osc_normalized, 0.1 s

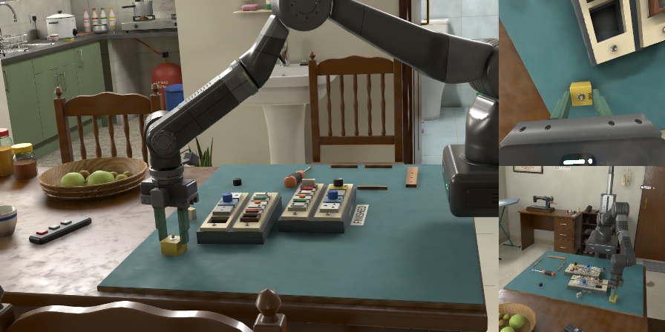R 728 154 47, 0 0 -100, -97 25 0, 41. Base. Camera 270 1503 573, 20 -94 -26, -98 -19 -7

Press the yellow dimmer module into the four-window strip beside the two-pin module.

[0.000, 0.000, 0.000, 0.000, 0.000, 0.000, 0.98, 0.000, 0.000, 0.000]
